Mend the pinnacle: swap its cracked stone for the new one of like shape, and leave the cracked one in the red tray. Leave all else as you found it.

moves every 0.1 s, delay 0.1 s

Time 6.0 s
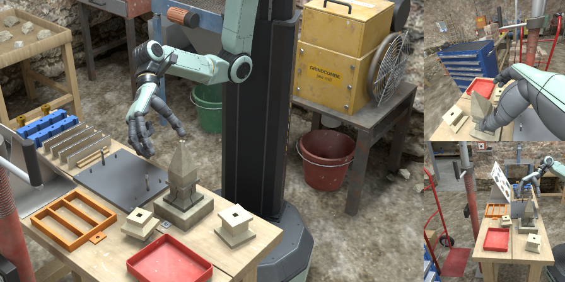C534 R464699554553572455435500424101t520496648i530616650m508617650r486548580e511694656

R517531488500499500500t500510500i500491500m500490500
R520535487t499511500i500490500m500489500
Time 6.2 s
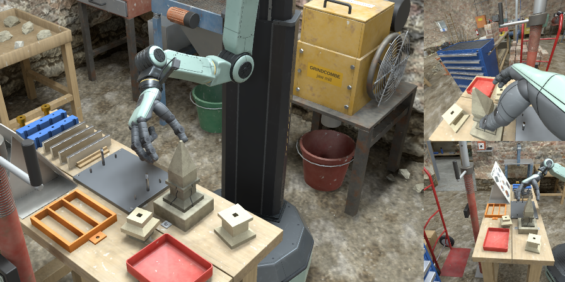C534 R466704553553572455436500423094t520500648i530613650m508613650r486548580e513694658

R517531488t499512500i500489500m500489500
R512523491t500512500i500489500m500489500
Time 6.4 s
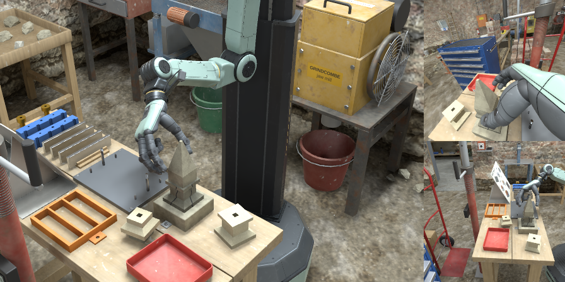C534 R471712550554572456436500423081t520507648i530607650m508607650r486548580e516694659

R507512495t500511500i500489500m500489500
R503504499t500510500i500489500m500489500
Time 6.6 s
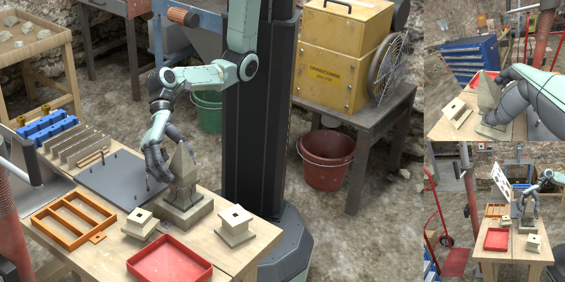C534 R473717548554572456436500423067t519514649i530600650m508600650r486548580e517694660

Rt500509500i500489500m500488500
Rt500509500i500489500m500490500
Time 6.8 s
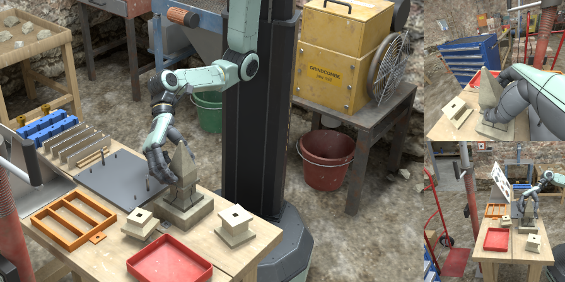C534 R474718547554572456436500423054t519520649i530593650m508593650r486548580e517695661

Rt501510498i500495499m500495498r500500498
R500500500t502526494i499489497m500489496r500500496
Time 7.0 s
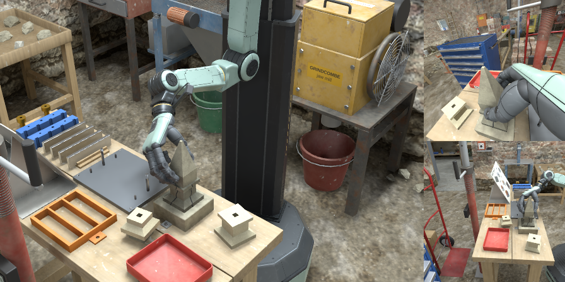C534 R474718547553572456436500423050t519521649i531590651m508590651r486548580e517695661

Rt503538488i498483495m500484493
Rt503537489r500500496
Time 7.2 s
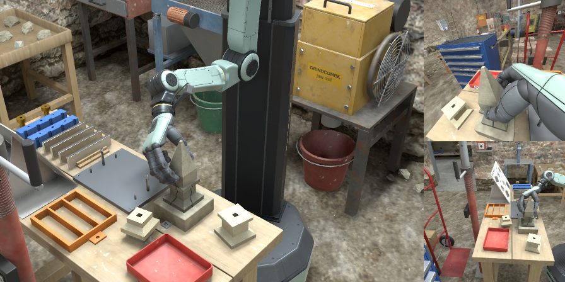C534 R474718547554572456436500423048t520522648i531590650m508590650r486549577e517695661

R500498500t503539488i498479495m499480493r500500497
R500491500m499479494r500500497
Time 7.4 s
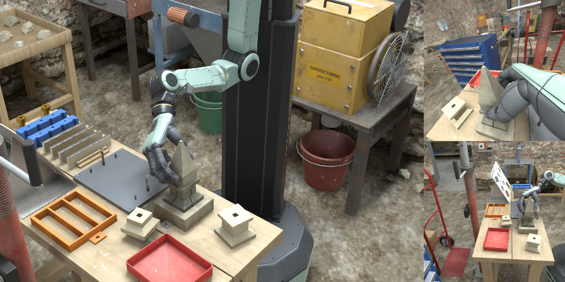C534 R474718547554572456436500423047t519523648i530590650m508590649r486549575e517695661

R500483500r500501497
R499477500
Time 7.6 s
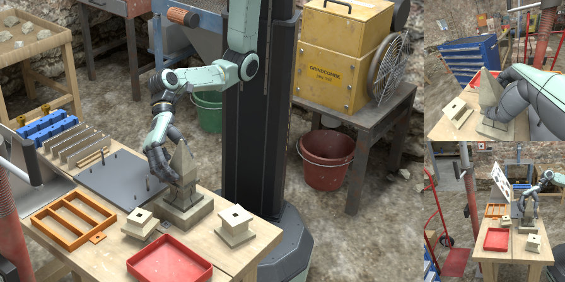C534 R474716547554572456436500423047t518523648i530590650m508590650r486549573e517695661

R498477502500501500500t505538488r500501497
R489484509500505500500
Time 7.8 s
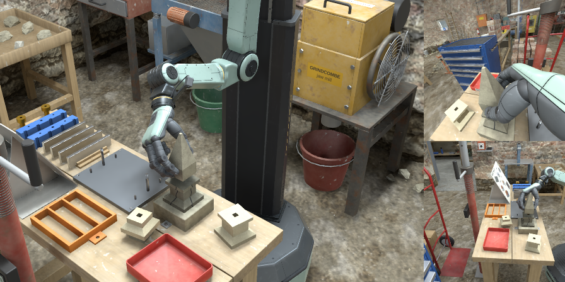C534 R474711547553572455436500423047t518523648i530590650m508590650r486549572e517694660

R479493518500509500500r500501497
R472504525500510500500
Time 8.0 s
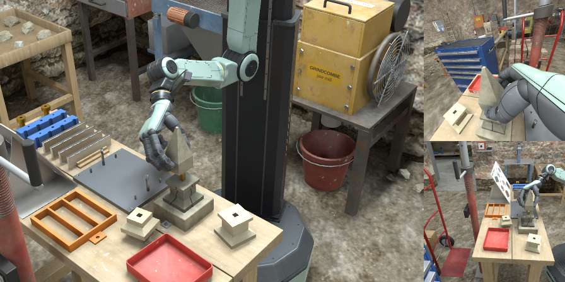C534 R471709550551572453432500427047t519523648i530590650m508590650r486550570e517694660

R467512529500511500500
R465515530500512500500r500501499
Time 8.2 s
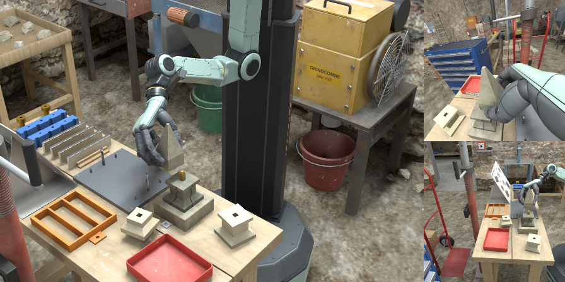C534 R464711555547572449426500432047t519523648i530590650m508590650r486551569e519695662

R465515529500512500500
R466515529501511500500
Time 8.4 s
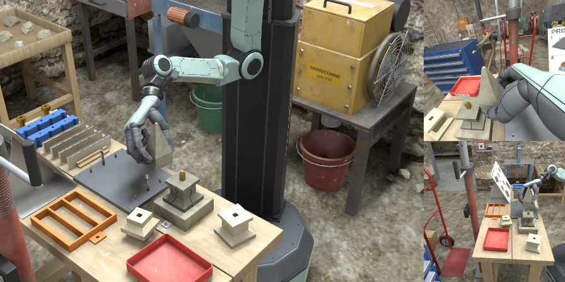C534 R456714562542572445420500439047t519523648i530590650m508590650r486551568e521695664

R466516529501511501500
R466519529500512501500
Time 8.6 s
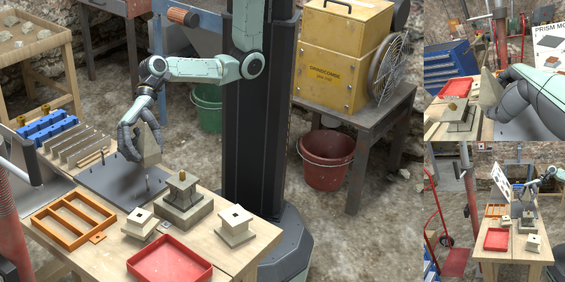C534 R448717568538572442416501446047t519523648i530590650m508590650r486551568e522695665

R469522527500513500500
R475530522501513500500
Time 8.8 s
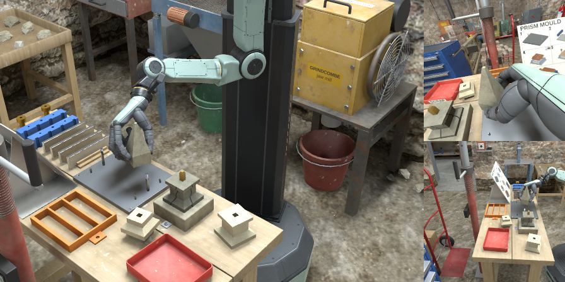C534 R440722574532572438411500454047t519523648i530590650m508590650r486551568e523695665

R483536516501513501500
R491532509500510501500
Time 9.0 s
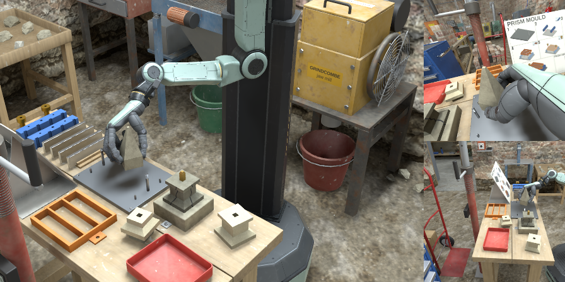C534 R435729578526572436407501463047t519523648i530590650m508590650r486551568e524694666

R497523504500507501500
R500512501
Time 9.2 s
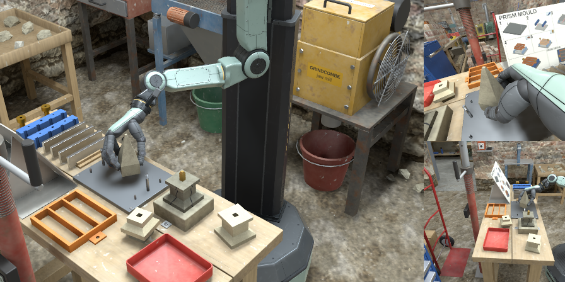C534 R433736580521572434405500469047t519523648i530590650m508590650r486551568e526694667

hold
hold
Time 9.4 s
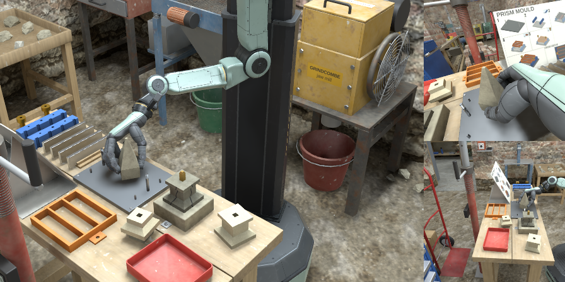C534 R433738580520572434404500471047t519523648i530590650m508590650r486551568e527694667

hold
R500507500500501499500
R501515500t506539488
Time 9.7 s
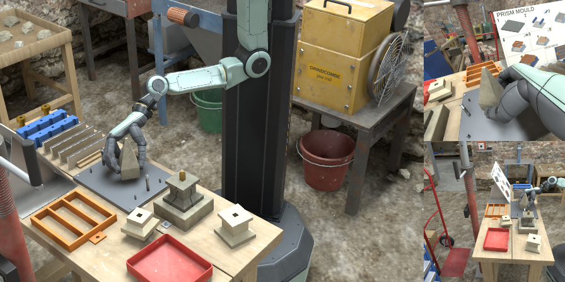C534 R433738580520572434404500471047t519523648i530590650m508590650r486551568e527694667

R501514500
R500509500
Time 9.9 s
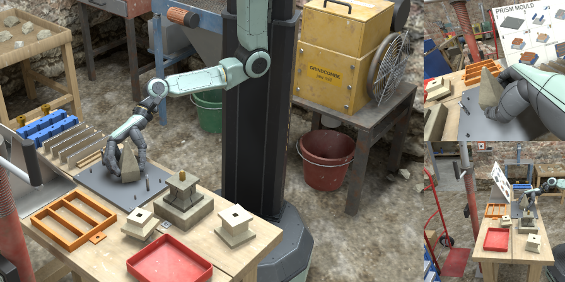C534 R433742580520572434404501472047t519523648i530590650m508590650r486551568e527694667

R500504500
R500502501501500500500
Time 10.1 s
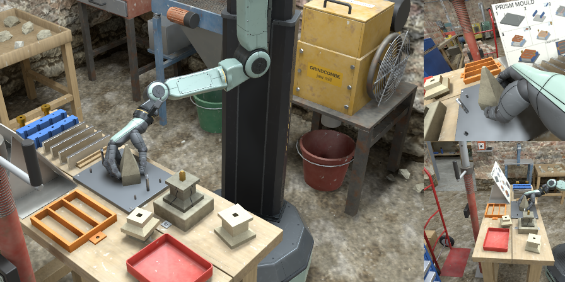C534 R433744580520572433404500472047t520523648i530590650m508589650r486551568e527694667

hold
R500501500
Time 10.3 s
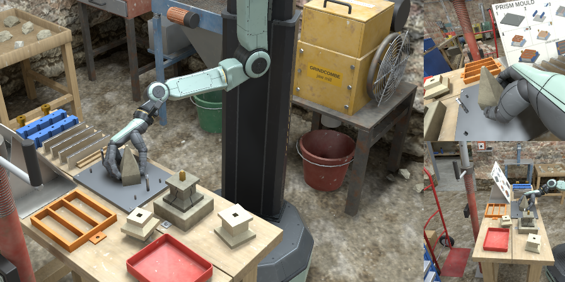C534 R434744580520572434404500472047t521523649i531590650m508589650r486551568e527694667

R500502500t502530492i499484497m499485495
R500501500t501510499i500495500m500495499
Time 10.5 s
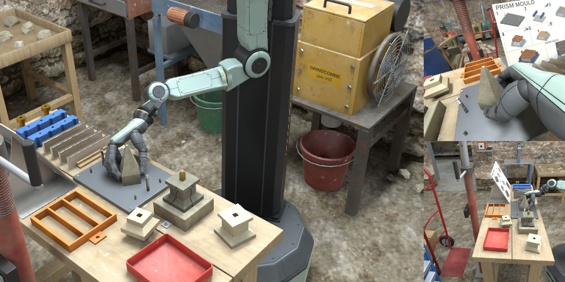C534 R434744580519572434404500472047t521523649i531589650m508589650r486551568e527694667

R500500500t500499500i500501500m500501500
hold
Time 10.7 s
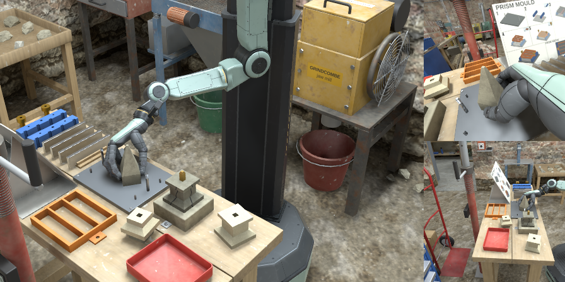C534 R434744580519572434404500472048t521522649i531589650m508589650r486551568e527694667

Ri500501500m500501500
Rt500501500i500501500m500501500
Rt500499500i500503500m500503500
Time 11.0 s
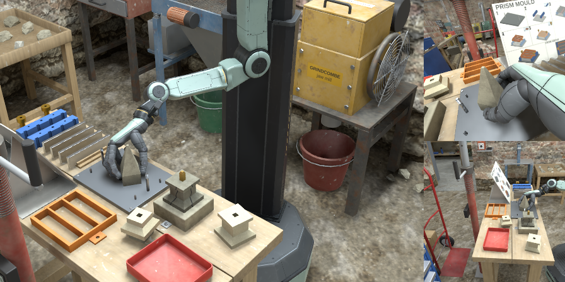C534 R434744580520572434404501472052t521520649i531591650m508591650r486551568e527694667

Rt500494500i500507500m500507500r500499503
Rt499491500i500509500m500511500r500498507
Rt499493500m500511500r500497508
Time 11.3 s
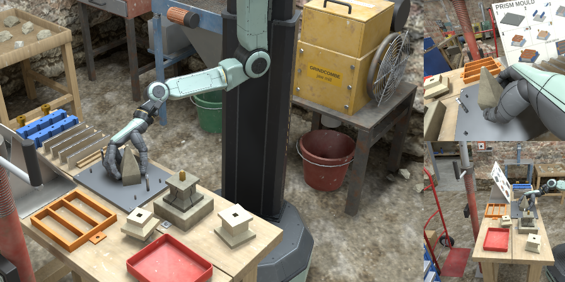C534 R434744580520572434404501472056t521518649i531594650m508593650r486551568e527694667

Rt499498500i500502500m500509500r500498508
R499496502500499500500t499500500i500501500m500506500
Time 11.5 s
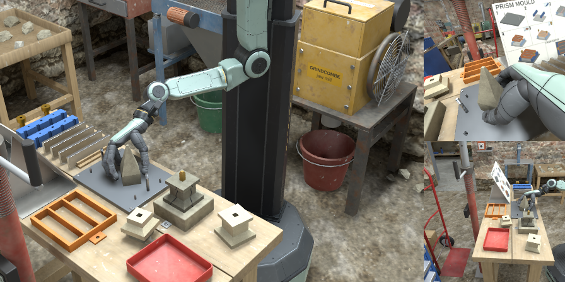C534 R433744580520572434404501472069t520512649i531600650m508601650r486549574e527694667

R497484507500498500500t500497500i500504500m499507499r500500503
R496470510499496500500t500493500i500507500m500505500r500500502
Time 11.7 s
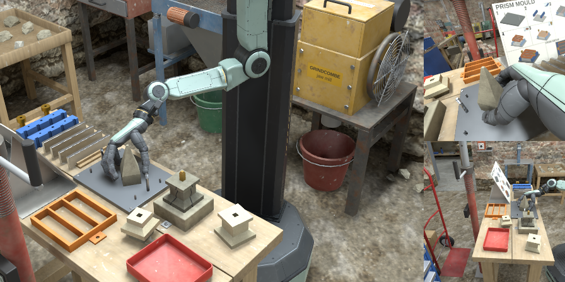C534 R433743580520572434404501471071t520512649i531600650m508605650r486548578e527694667

R496458510499492499500t500490500i500510500m500506500
R499450505499488499500t500489500i500511500m500506501
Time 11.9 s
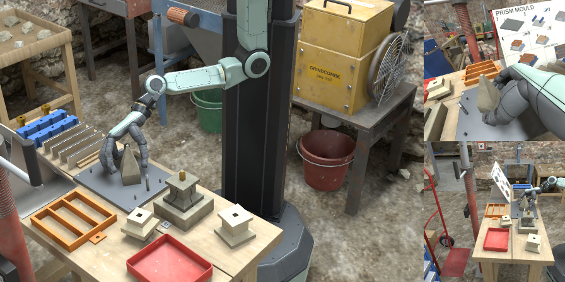C534 R433737582522572434405500469078t520510649i531604650m508609649r486548579e527694666

R505449497499485499500t500488500i500511500m500509500
R514456488499484499500t500488500i500511500m500510500
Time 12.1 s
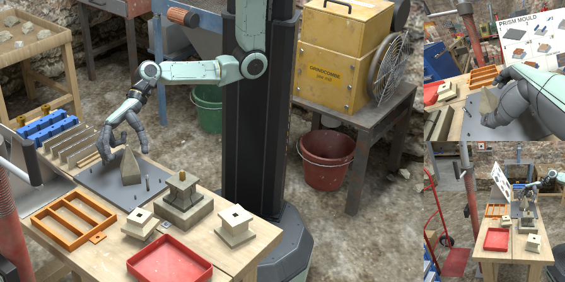C534 R433726584528571436408501461089t519503649i531610650m508612650r486548580e524694665

R526469477499484499500t500491500i499506501m500508500
R535483467498484499500i500504500m500504500
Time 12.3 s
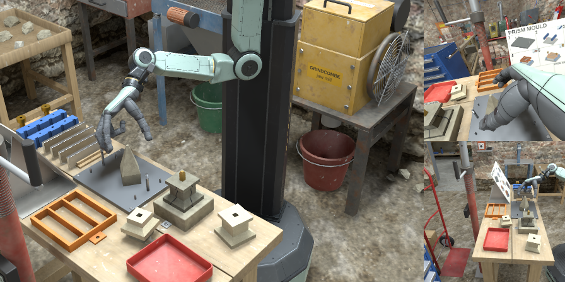C534 R436716582535571439413501451104t519495649i531618650m508618650r486548580e519695663

R538494463498485499500
R539499462498487499500
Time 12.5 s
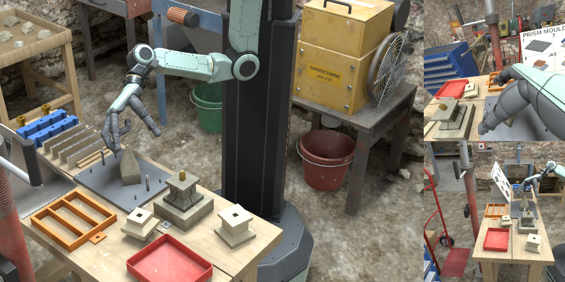C534 R443712575543570443420501441112t519490648i531621650m508622650r486548580e518695663

R539501462498488499500
R535501466498489499500
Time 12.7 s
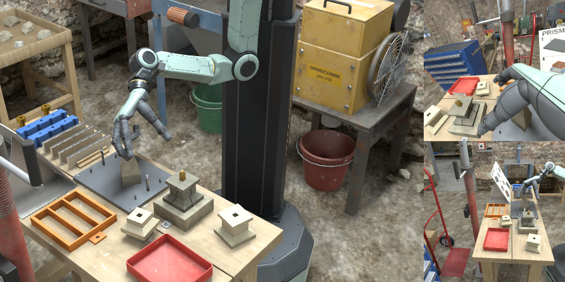C534 R452712567549570447426500433113t520490648i531622650m508622650r486548580e517695662

R528501474499491499500
R518501482499494499500
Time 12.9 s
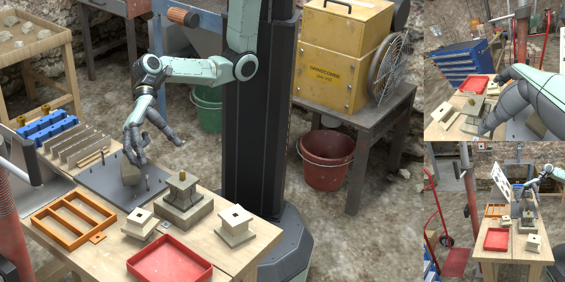C534 R460712559553569451432500426113t520490648i531622650m508622650r486548580e516694661

R508501491
R502500498
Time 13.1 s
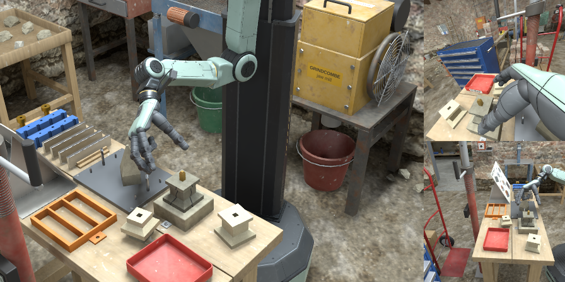C534 R465712555556568453436500423113t520490648i531622650m508622650r486548580e515694660

hold
hold
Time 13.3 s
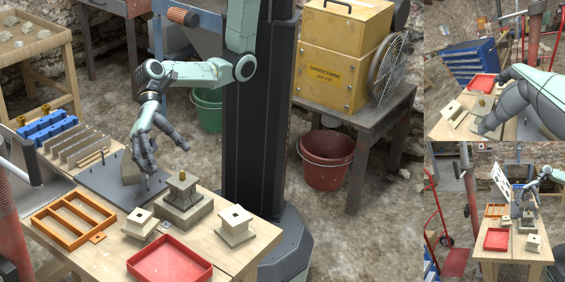C534 R465712555556568453436500423113t520490648i531622650m508622650r486548580e515694660

R505509496t500504500i500498500m500498500
R510518491t500507500i500494500m500494500
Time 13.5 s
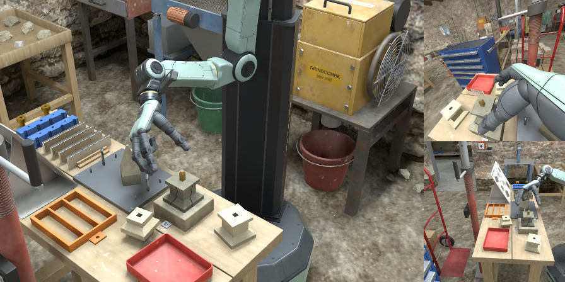C534 R465712555556568453436500423113t520490648i531622650m508622650r486548580e515694660

R514525487t500510500i500491500m500491500
R516527486t500510500i500490500m500489500
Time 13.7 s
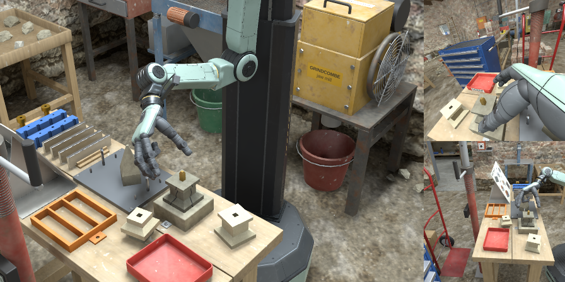C534 R468716553557568453436500423106t520494649i531619650m508620650r486548580e516694660

R515524488t500511500i500490500m500489500
R511518492t500511500i500490500m500489500
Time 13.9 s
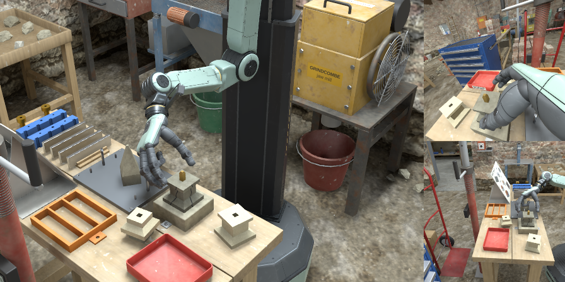C534 R471722550557568453436500423093t520500649i531612650m508614650r486548580e517695661

R505510496500501501500t500511500i500490500m500489500
R502503498t500511500i500490500m500489500
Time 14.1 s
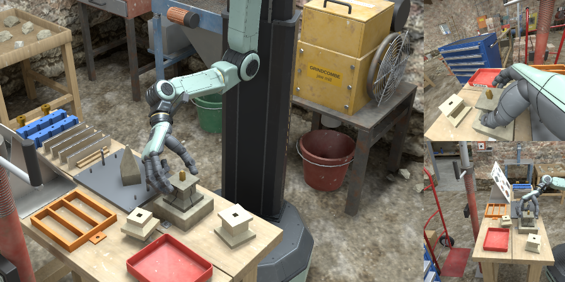C534 R474726548557568453436500423080t520507649i531606650m508607650r486548580e518695661

Rt500510500i500489500m500489500
Rt500510500i500489500m500489500
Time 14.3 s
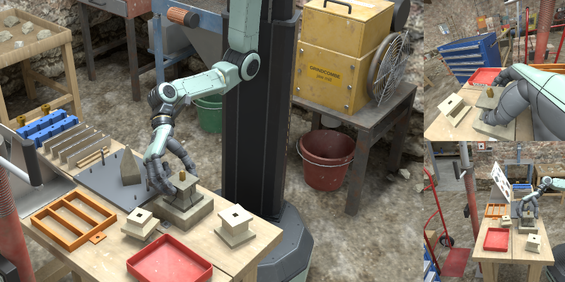C534 R474727547556568453436500423067t520513649i531600650m508600650r486548580e518695662

Rt500504499i499498499m500498499
Rt501519498i499491499m500495498r500501497
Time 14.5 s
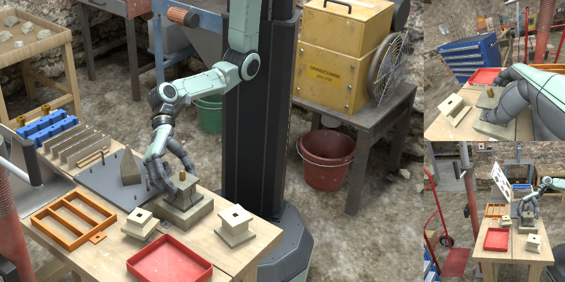C534 R474727547556568453436500423059t519516649i531597651m508593650r486548580e518695662

Rt503533493i498484497m500490496r500500496
Rt503537491i498480497m500486496
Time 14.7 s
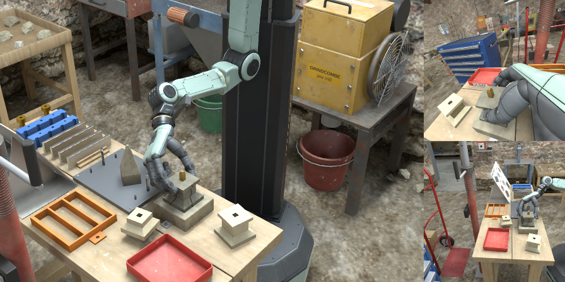C534 R474727547556568453436500423058t519517649i531597650m508592649r486548579e518695662

R499498500t504539490i498475496m499484496r500500497
R499490500m499483496r500500497
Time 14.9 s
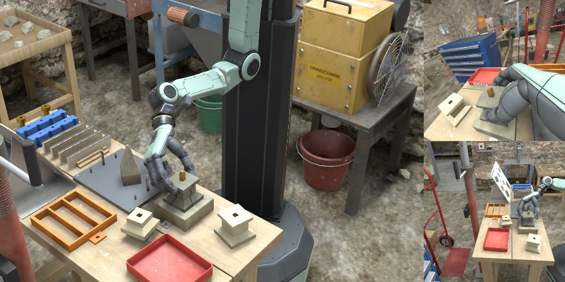C534 R474727547556568453436500423054t518520648i531597650m508590648r486548576e518695662

R498480499t506538490r500500497
R498470500r500501497
